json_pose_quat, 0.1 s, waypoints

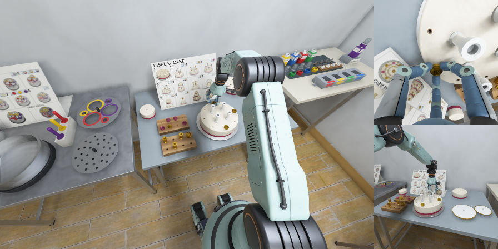R 598 -143 95, 0 5 -100, -50 87 5, 20, tips 0 -16 146, 16 10 146, -17 11 146. Base. Camera 43 191 746, 55 -15 -82, -27 -96 0
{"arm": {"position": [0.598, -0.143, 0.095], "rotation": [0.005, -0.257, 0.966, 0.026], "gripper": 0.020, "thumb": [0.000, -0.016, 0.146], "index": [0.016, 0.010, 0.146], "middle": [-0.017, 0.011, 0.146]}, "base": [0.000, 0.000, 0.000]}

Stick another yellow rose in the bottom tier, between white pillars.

{"arm": {"position": [0.598, -0.143, 0.094], "gripper": 0.026, "thumb": [0.000, -0.020, 0.146], "index": [0.018, 0.011, 0.146], "middle": [-0.020, 0.013, 0.147]}}
